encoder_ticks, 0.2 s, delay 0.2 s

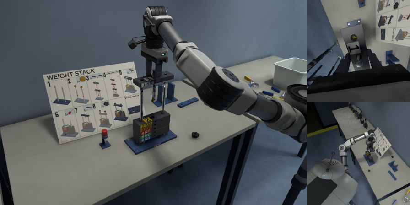R joints -50 114 74 82 67 107 -101, 760 34 302, 0 0 -100, 88 -48 0, 50. Torso joints 620. Base. Camera 396 773 652, 38 -79 -49, -89 -45 4
1483,3344,2892,2986,2814,3267,898,50,620,0,0,2048

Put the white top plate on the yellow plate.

1465,3340,2889,2997,2813,3267,905,40,621,0,0,2048
